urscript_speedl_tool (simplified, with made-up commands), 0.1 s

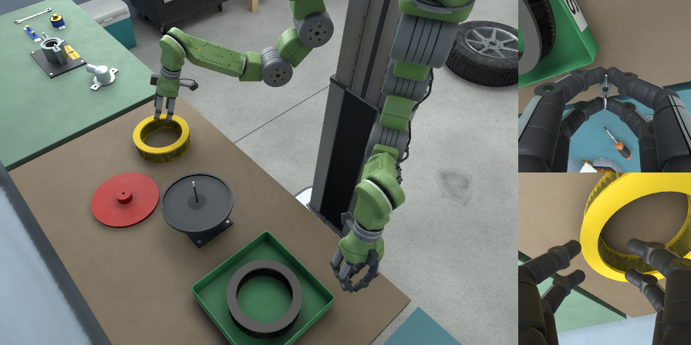R -316 895 995, -32 95 -5, 15 -1 -99, 46, tips 18 -31 146, 18 30 147, -18 31 147, -18 -31 147. L 208 871 395, -10 96 -27, 96 17 24, 0, tips 19 8 145, 18 -6 146, -18 -6 145, -18 7 146. Base. Camera 983, 0 77 63, 100 0 0

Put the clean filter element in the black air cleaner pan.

right: speedl(in_tool([-0.001, -0.039, 0.042, -0.06, 0.02, 0.09]), a=5)
right: rq_move(163)
right: set_thumb([0.000, 0.000, 0.000])
right: set_index([0.000, 0.000, 0.000])
right: set_middle([0.000, 0.000, 0.000])
right: set_ring([0.000, 0.000, 0.000])
left: speedl(in_tool([0.000, 0.000, 0.000, 0.00, 0.00, 0.00]), a=5)
left: rq_move(255)
left: set_thumb([0.000, 0.000, 0.000])
left: set_index([0.000, 0.000, 0.000])
left: set_middle([0.000, 0.000, 0.000])
left: set_ring([0.000, 0.000, 0.000])
set_base([0.000, 0.000, 0.00])
